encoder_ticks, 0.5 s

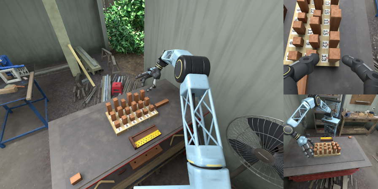R joints 2 55 6 59 28 86 -36, 853 154 192, -29 53 -79, 87 50 2, 49, tips 0 -37 176, 30 120 161, 0 35 178, -30 119 161. Torso joints 493. Base. Camera 25 202 823, 76 -1 -65, -2 -100 0
2076,2673,2115,2714,2369,3024,1642,49,0,-37,176,30,120,161,0,35,178,-30,119,161,493,0,0,2048

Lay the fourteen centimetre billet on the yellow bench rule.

1952,2509,1979,2948,2157,2759,1687,50,0,-37,175,30,125,157,0,36,178,-30,125,157,493,0,0,2048
